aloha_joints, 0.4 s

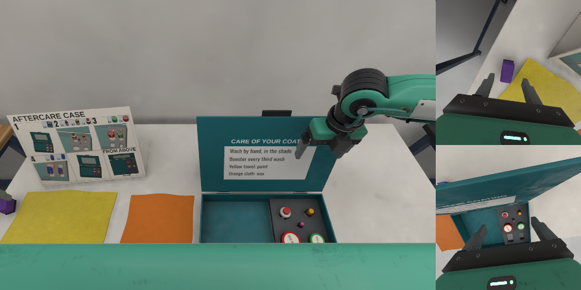R joints 107 62 -116 131 -92 77 -113, 428 -273 324, 1 -1 -100, 1 -100 1, 100. L joints 69 79 -118 59 117 -47 -7, 388 794 74, 1 0 -100, 40 -92 1, 62. Torso joints 808. Base. Head 0 54. Camera 126 1 789, 58 0 -82, 0 -100 0
[1.204, 1.386, -2.058, 1.031, 2.044, -0.822, -0.121, 0.56, 1.862, 1.088, -2.020, 2.290, -1.607, 1.345, -1.973, 0.91, 0.808, 0.000, 0.000, 0.000, -0.002, 0.951]

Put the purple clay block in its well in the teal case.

[1.100, 1.319, -2.042, 0.947, 2.142, -0.771, -0.182, 0.56, 1.862, 1.090, -2.020, 2.292, -1.608, 1.345, -1.973, 0.91, 0.808, 0.000, 0.000, 0.000, -0.002, 0.951]
